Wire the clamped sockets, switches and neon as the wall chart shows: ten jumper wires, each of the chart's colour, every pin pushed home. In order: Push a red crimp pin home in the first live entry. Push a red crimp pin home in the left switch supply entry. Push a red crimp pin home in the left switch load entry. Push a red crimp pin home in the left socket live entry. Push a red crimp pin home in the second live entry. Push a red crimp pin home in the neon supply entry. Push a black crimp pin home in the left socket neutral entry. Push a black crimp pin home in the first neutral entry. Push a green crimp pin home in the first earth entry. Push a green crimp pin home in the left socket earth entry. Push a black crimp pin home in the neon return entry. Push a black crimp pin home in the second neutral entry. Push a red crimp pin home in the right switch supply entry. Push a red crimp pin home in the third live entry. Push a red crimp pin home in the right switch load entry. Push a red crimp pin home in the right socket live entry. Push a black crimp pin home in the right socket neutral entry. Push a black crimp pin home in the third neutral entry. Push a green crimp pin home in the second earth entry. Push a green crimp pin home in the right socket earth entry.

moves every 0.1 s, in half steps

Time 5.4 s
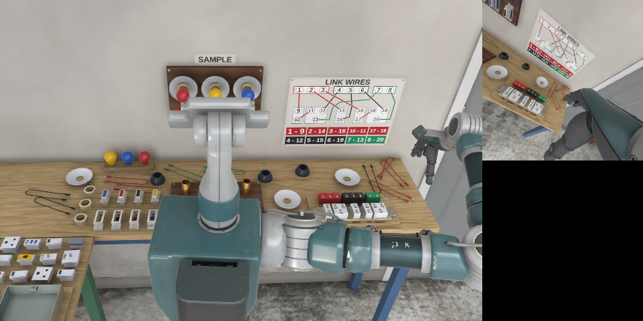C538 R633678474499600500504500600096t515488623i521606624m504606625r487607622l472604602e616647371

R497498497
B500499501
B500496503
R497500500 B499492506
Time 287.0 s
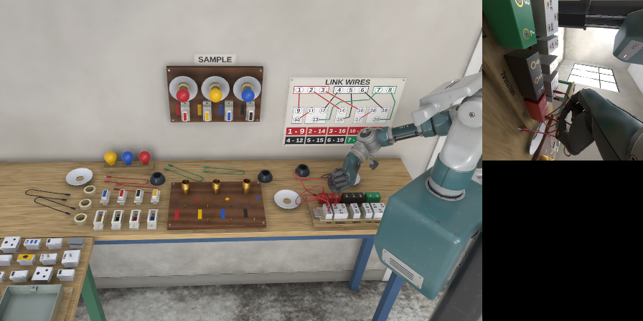C538 R586743523417556496505500400000t517538607i519552609m506545562r489543555l478542550e683668519

hold
hold
hold
hold
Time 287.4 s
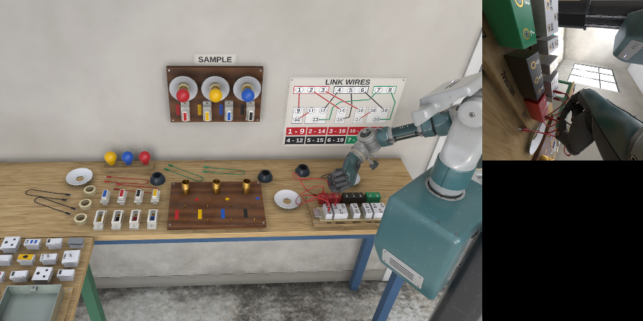C538 R586743523417556496505500400000t517538607i519552609m506545562r489543555l478542550e683668519

hold
hold
hold
hold
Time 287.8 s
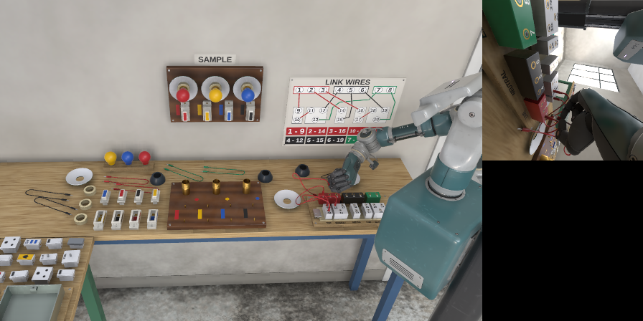C538 R586743523417556496505500400000t517538607i519552609m506545562r489543555l478542550e683668519

hold
hold
hold
hold
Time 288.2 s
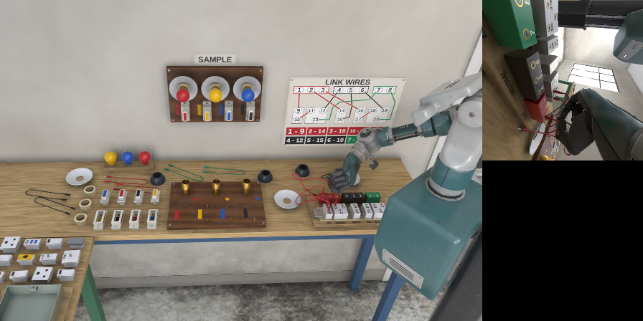C538 R586743523417556496505500400000t517538607i519552609m506545562r489543555l478542550e683668519

hold
hold
hold
hold
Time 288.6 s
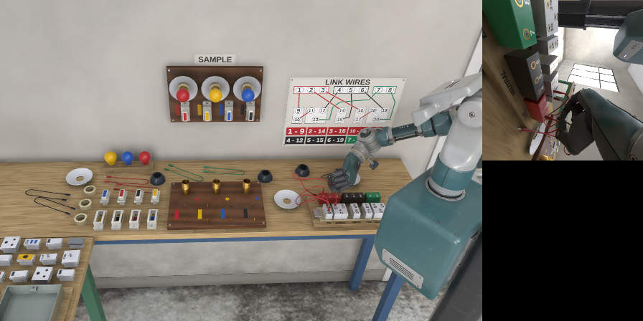C538 R586743523417556496505500400000t517538607i519552609m506545562r489543555l478542550e683668519

hold
hold
hold
hold
R500486500
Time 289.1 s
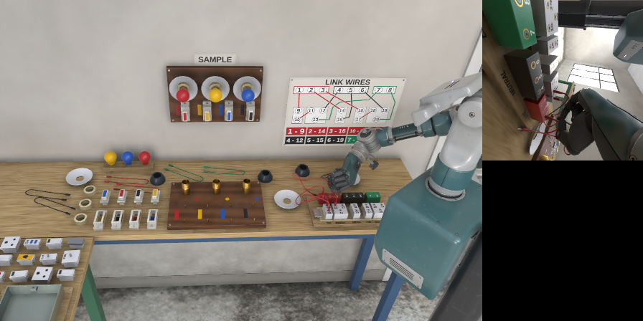C538 R586743523417556496505500400000t517538607i519552609m506545562r489543555l478542550e683668519

R500472503501502499500
R501456507500504497500
R501448510500506494500
R502440518500510494500
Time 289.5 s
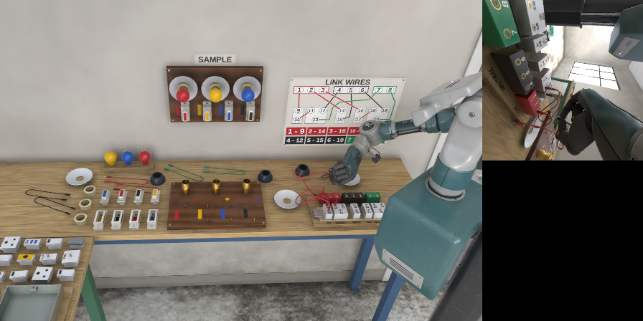C538 R587736525418557498503500400000t517538607i519552609m506545562r489543555l478542550e686665517

R502438527500512494500
R505446538500514492500
R505458547500516492500
R507488552500516494500
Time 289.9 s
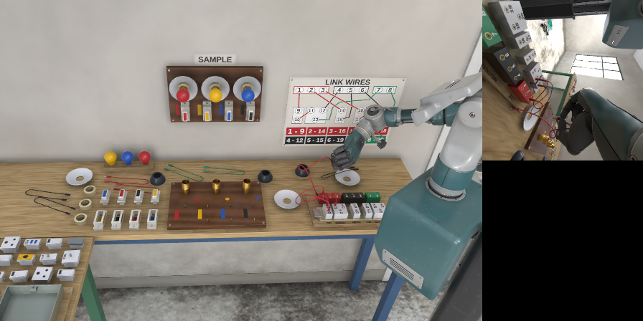C538 R588724534422562506492500400000t517538607i519552609m506545562r489543555l478542550e689661516

R509516551500514500500
R507544532501506504500e485510510
R503560511503500508500e482514510
R498562487501494510500
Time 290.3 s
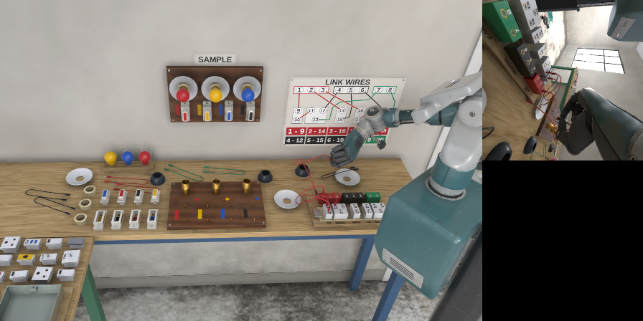C538 R589732542421560511487500401000t517538607i519552609m506545562r489543555l478542550e686663518

R496556468501488510500
R493538448501484507500
R491524438501482504500
R491514438501484501500
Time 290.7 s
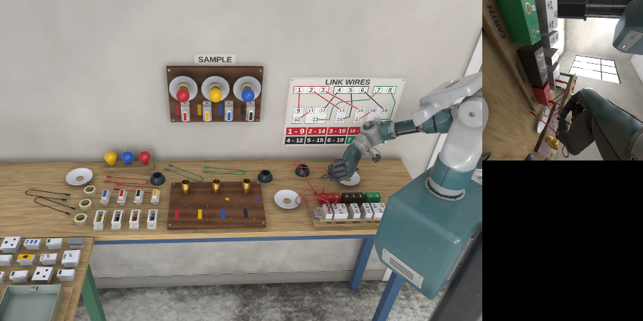C538 R587740532417556502497500400000t517538607i519552609m506545562r489543555l478542550e684667519

R493512448500486500500
R494506460500490500500
R497504472500494500500
R498502484
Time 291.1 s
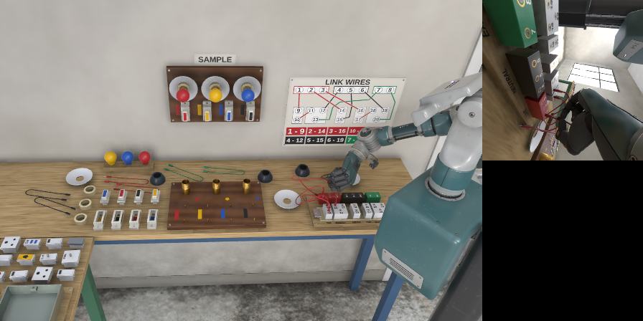C538 R586742524417555496504500400000t517538607i519552609m506545562r489543555l478542550e683668519

hold
hold
hold
hold
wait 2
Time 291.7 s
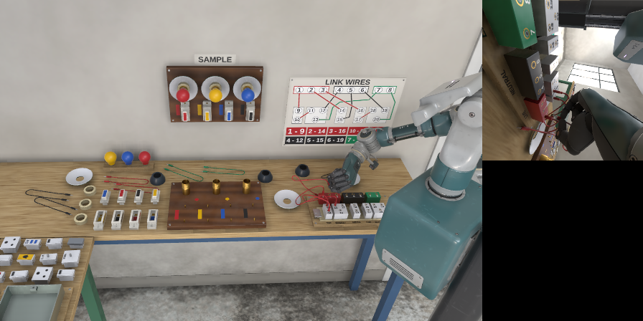C538 R586743523417555496505500400000t517538607i519552609m506545562r489543555l478542550e683668519

R503500497499500507500
R504502496497500517500
R507506496497500525500
R507508496495500531500
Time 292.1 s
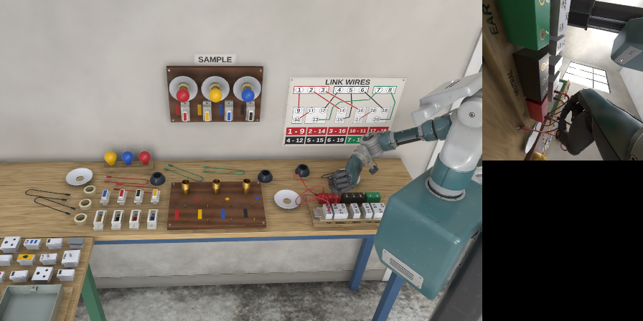C538 R587743523410544495505498400000t517538607i519552609m506545562r489543555l478542550e684671518

R506508497495500534500
R506510497496500533500
R504512496496500527500
R504512496497500520500
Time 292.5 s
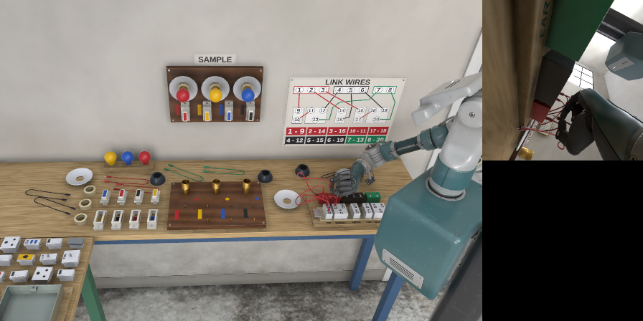C538 R588745523403523494505495400000t517538607i519552609m506545562r489543555l478542550e684677517

R501510496499502513500
R500508497499502507500
R500504497
R500502497
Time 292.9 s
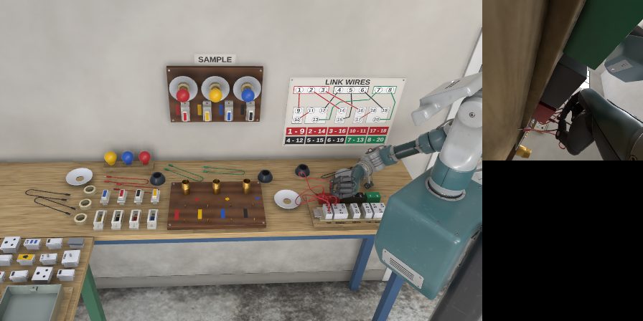C538 R588746523402518494505494400000t517538607i519552609m506545562r489543555l478542550e683680517

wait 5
R500500497
R500504497
R499508496
R499508496
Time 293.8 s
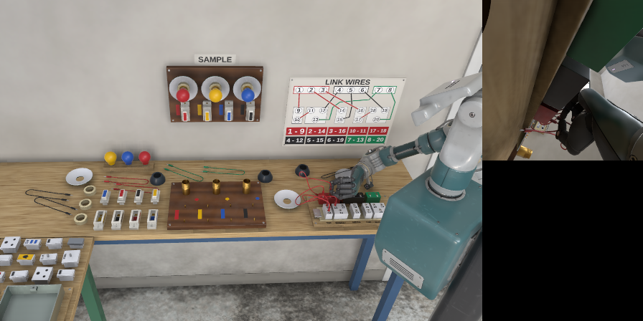C538 R588747522402518494505494400000t517538607i519552609m506545562r489543555l478542550e682680517

hold
R500502497t502516490i503484488m500500501r500500501
Rt503519488i504482486
Rt504521486i505480484
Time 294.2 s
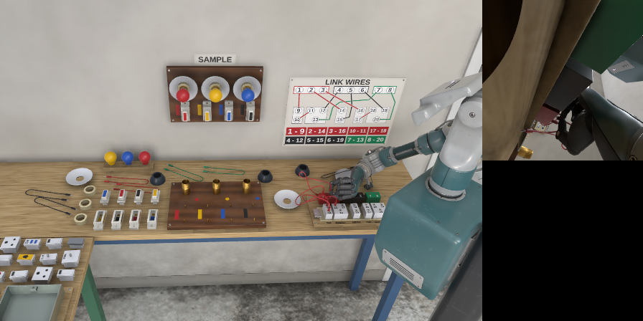C538 R588748522402518494505494400000t517538607i519552609m506545563r489543556l478542550e682681517

R500502497t504525482i505477480
Rt505527479i506475477
R499504496t505528478i507474476
hold
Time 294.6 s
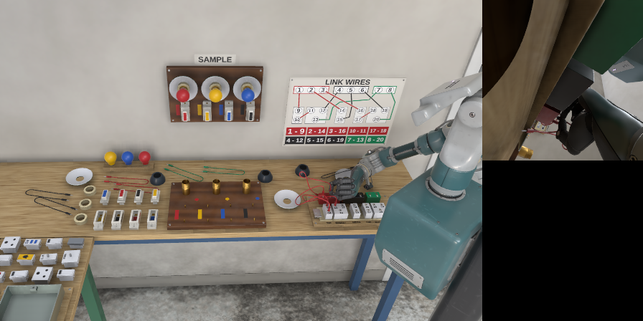C538 R588748523402518494505494400000t517538607i519552609m506545563r489543556l478542550e682681518

hold
hold
R500502497499500501500
hold
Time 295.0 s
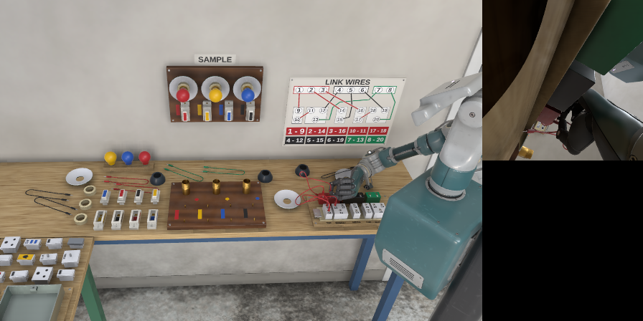C538 R588748523402518494505494400000t517539607i519552609m506545563r489543556l478542550e682681518

R500504497
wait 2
Rt505525480i506476478m500500501l500500501
Rt503515489i503487488m500500502r500500503l501498502
Rt501502497i500501497m500500506r501496506l501497505
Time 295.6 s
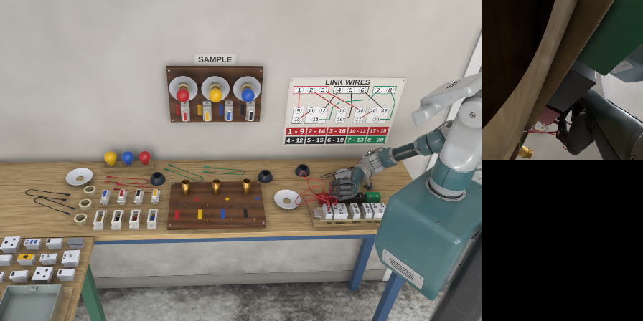C538 R588748523402518494505494400000t517538607i519552609m506545563r489543557l478541551e681681518

Rt501497500i499506499m500499506r501497508l501498508
Ri499506500m500499505
Rt501496501i499505500r500500504
Rt500498500i500502500m500500502
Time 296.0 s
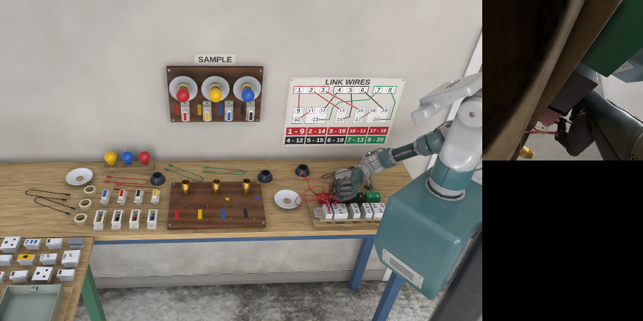C538 R588749523402518494505494400002t518535606i518559608m507544570r490540565l479539559e681682518

Rm500500502
R499496499501500493500i500499500m500500502
R499492499500498480500m500500502
R497488497501498465500t500501500m500500502e501462507
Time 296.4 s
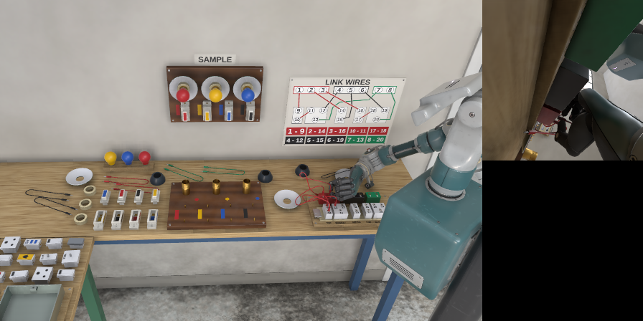C538 R588749523404527493505493400002t517535606i518559608m507544572r490540566l479539559e682680518

R497486497502498452500e499450510
R496484499504496442500m500500502
R494486500502496435500
R493486499502496429500
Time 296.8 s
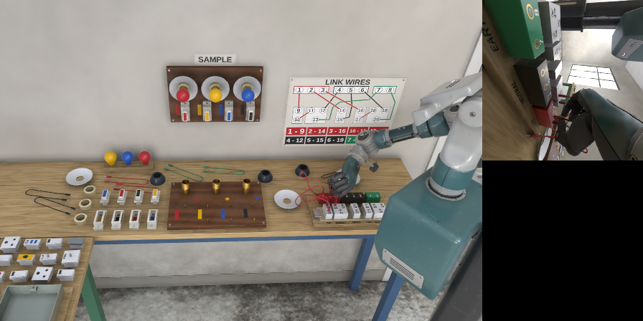C538 R588747523424565492505494400001t518536606i518559608m507544574r490540566l479539559e680669520

R493488499504496428500e446458523
R493488499504496428500e435468523
R494492497502498426500e421472523
R496494499504498431500e414484522
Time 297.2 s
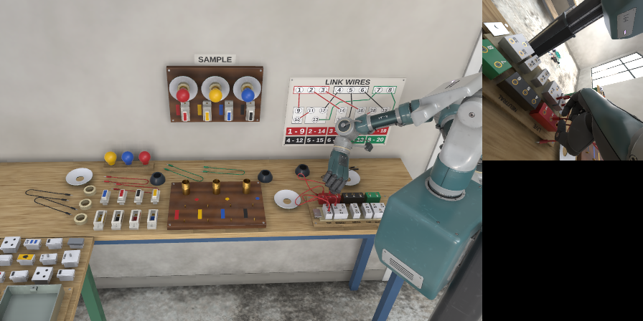C538 R588747523468594493505494400001t518536606i518559608m507544575r490540566l479539559e666661525

R496496499504498439500
R497498497502498452500
R499498496501498467500
R499498496501500482500
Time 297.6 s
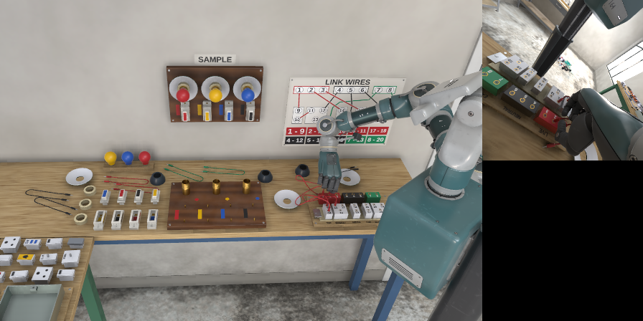C538 R589746523498600494505494400001t518536606i518559608m507544575r490540566l479539559e651658528

hold
R500500497500500497500
hold
hold
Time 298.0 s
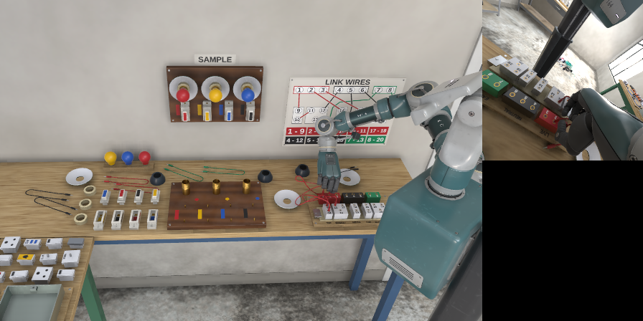C538 R589747523500600494505494400001t518536606i518559608m507544575r490540566l479539559e649658528

hold
Rm499500500
hold
hold
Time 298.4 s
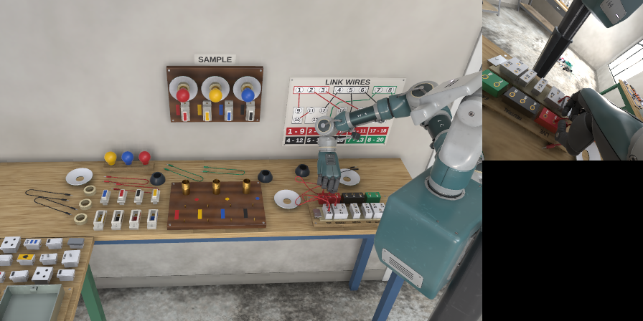C538 R589747523500600494505494400001t518536606i518559608m506544574r490540566l479539559e649658528

hold
hold
hold
hold
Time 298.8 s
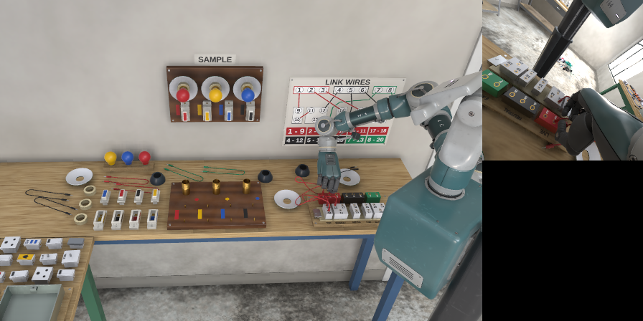C538 R589747523500600494505494400001t518536606i518559608m506544574r490540566l479539559e650658528

hold
R501502496t500504500i501495500e506512500
R501506496e506514500
R501506496i500495500e506516500
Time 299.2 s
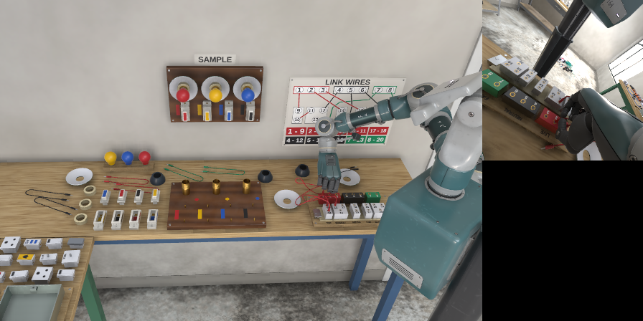C538 R589747523500600494505494400000t518539606i519555608m506543574r490540566l479539559e650659528

Rt500503500i500495500e506516500
hold
Rt500503500i501495499
R500504497t500504500i500499500
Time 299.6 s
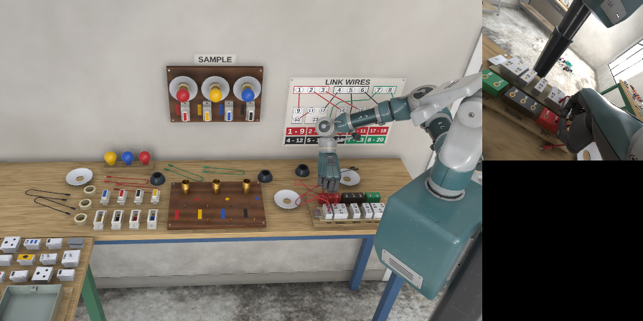C538 R589747523500600494505494400000t517540607i519553609m506543574r490540566l479539559e651661528

R500508497t501510494i502490494m500500499r500500499l500500499
R500518497t503520485i504481485m501500497r500500497l500500497
R500526497t505526478i506475478l501500497
R500532497m500500497r500500497
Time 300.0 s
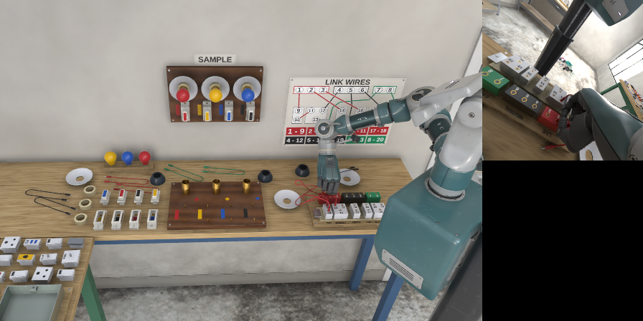C538 R589750523500600494505494400000t518542605i519552607m507543571r490540563l479539557e650662528

R500532497i506476480m500500497r500500497l501501498
R501532499t504524482m500500497l500500498
Ri505476484m500500497r500500497l500500498
R503528497m500500497r500500497l500500498
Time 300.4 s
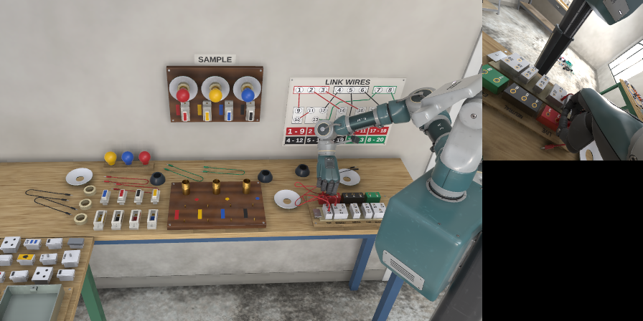C538 R589750523500600494505494400000t518543603i520552605m507544567r491540560l479540554e650663528

Rm500500497l500501498
Rm500500497r500501498l500501498
Rl500501498
R504530499m500501498
R504532499r499501499l500501499
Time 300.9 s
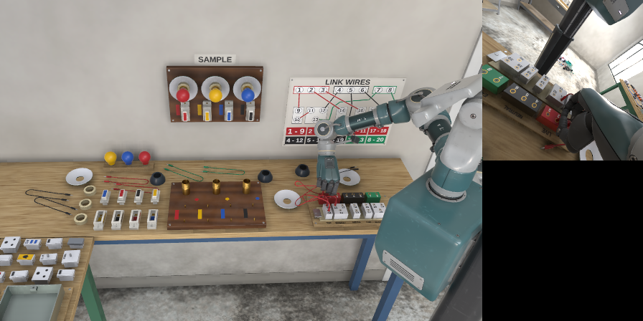C538 R589750523500600494505494400000t518543603i520552605m507544564r491541557l478541552e650663528

Ri505476484m500501499
hold
Rr500502499
hold
R503530497
R503516497
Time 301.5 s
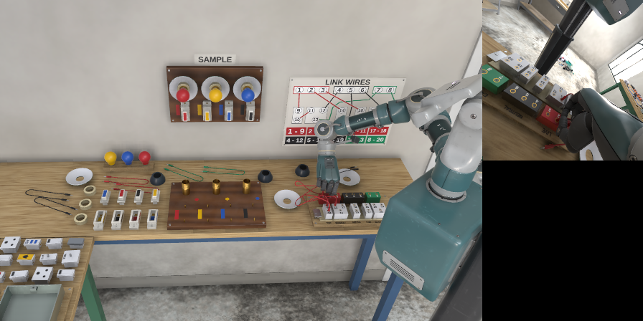C538 R589750523500600494505494400000t518543603i520552605m507545563r490543556l478542551e650663528

R503502497
R503496497
R503492497t504524481i506476482
Ri506476481
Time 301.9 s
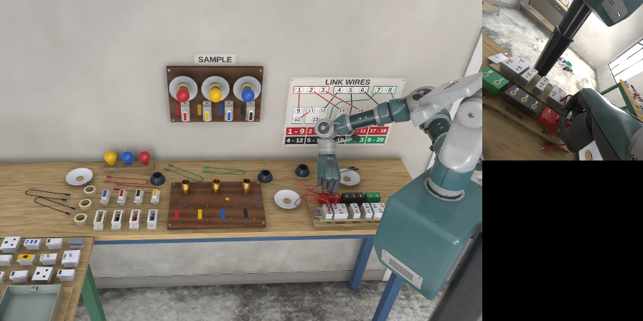C538 R589749523500600494505494400000t518542606i519552607m507545563r490543556l478542551e651662528

Rt504525479i506476479
hold
hold
hold
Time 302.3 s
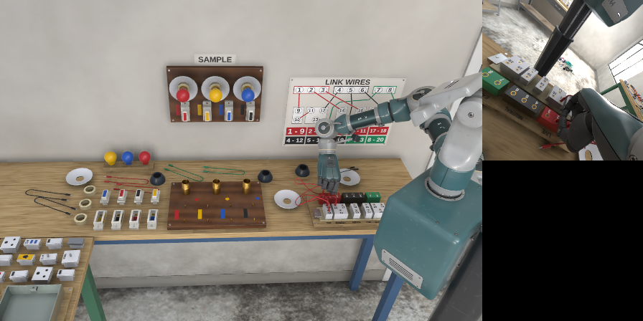C538 R589749523500600494505494400000t518542606i519552607m507545563r490543556l478542551e651662528

hold
Rt504523481i505478482m500500501r500500501
Rt502511491i503489491m500501503r500498503l500499501
Rt500497499i500504499m500499508r500497506l500499504
Rt500491501i499509501m500499509r500498508l501498505
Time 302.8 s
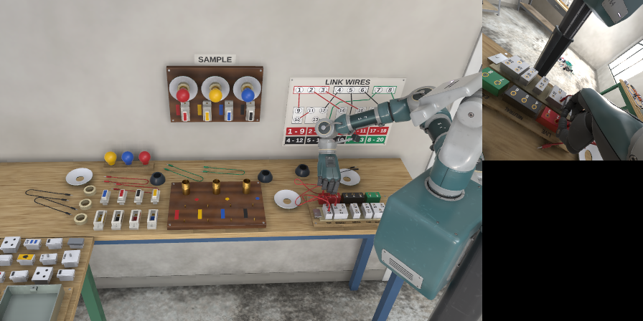C538 R589749523500600494505494400000t518540605i519554607m507544568r490540560l478541554e651662528

Rt500491501i499510501
Rm500499504r500500504l500500502
Rt499498500i499502500m499500503l500500502
Ri500499500m499500503
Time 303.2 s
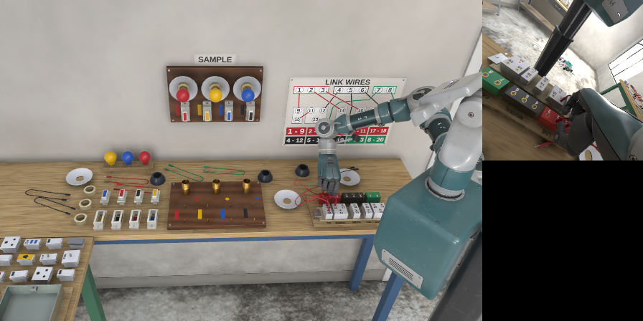C538 R589749523500600494505494400006t517532606i518562608m506543574r490540566l478540557e651662528

R500488497501504499500t500501500l500500502
R499466499501510499500
R497456503500520497500l500500501
R496462507500534494500m500500499
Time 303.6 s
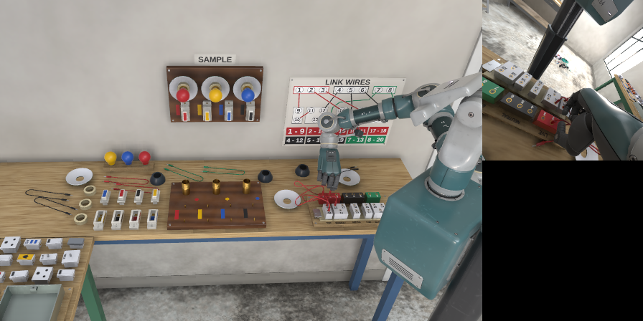C538 R589742524501600495494495400004t518533606i518561608m506543575r490540566l478540559e654659527

R494476511499546490500
R494488514497552489500l501499501e517488497
R494494517497556489500e520494497
R494496517496558490500e523500497
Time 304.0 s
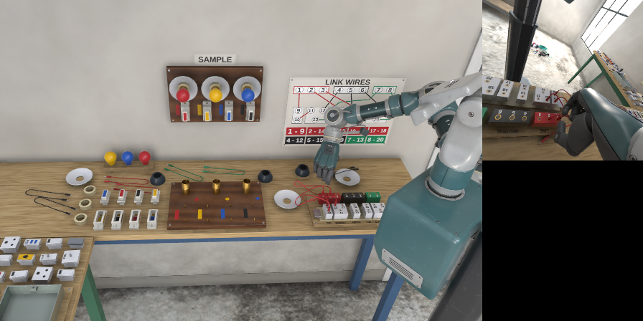C538 R588740528507599491456495410004t518533606i518561608m506543574r490540566l479539560e658657527

R496498516494558492500
R494498517494556492500
R494498517493556490500
R496502516491556492500
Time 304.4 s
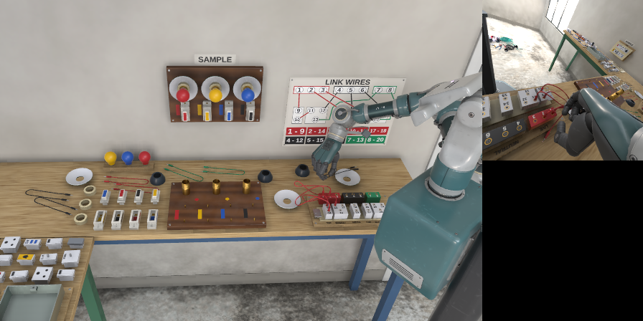C538 R587740531509598483423496436004t518533606i518561608m506543574r490540566l479539560e664657526

R496506516491558494500e535518493
R497512517491558494500
R499520516490558496500
R497530514489556497500
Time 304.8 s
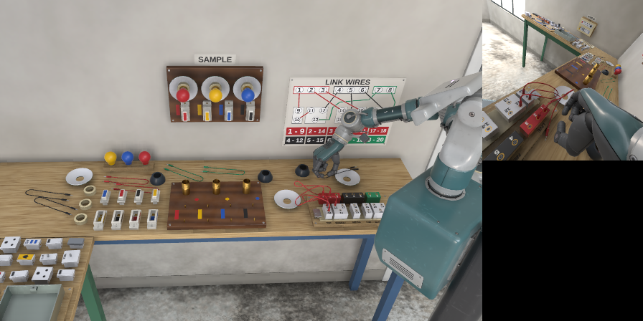C538 R586743535503596473404496474004t518533606i518561608m506543574r490540566l479539560e671659524

R497538514489554497500
R499542513491546497500
R499542507494536500500
R499536504496526501500
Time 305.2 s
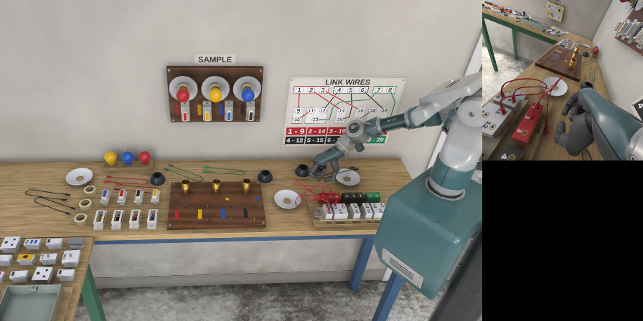C538 R585752538495594467400496505004t518533606i518561608m506543574r490540566l479539560e673663523

R501526501497514500500
R500510500500506500500
hold
hold
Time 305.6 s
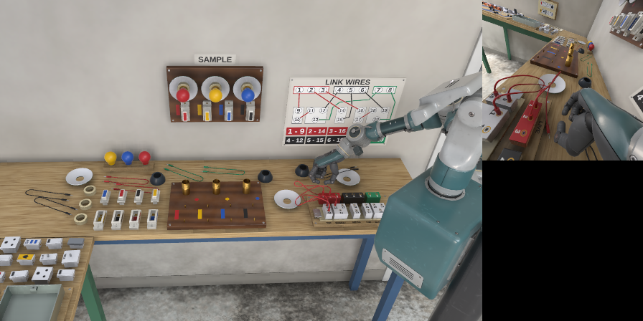C538 R585755538493594466401496509004t518533606i518561608m506543574r490540566l479539560e673664523

hold
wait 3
R503506491492500500500t500494500i499506500
R507514487483500500500t499491500i498508500
R510522484477498503500i499507500
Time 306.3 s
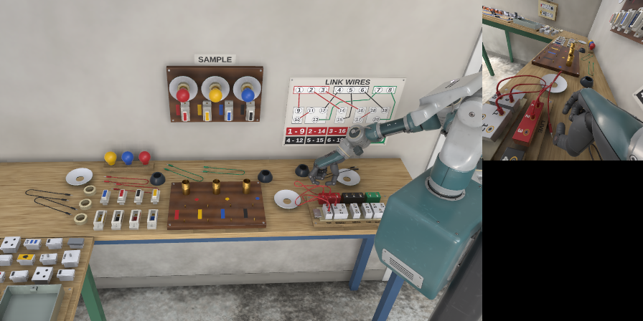C538 R586756537493592461401497510012t517528606i517566608m506543574r490540566l479539560e673666523

R511526483475498503500
R510532484476498502500
R507532487482500502500
R504528490487500502500
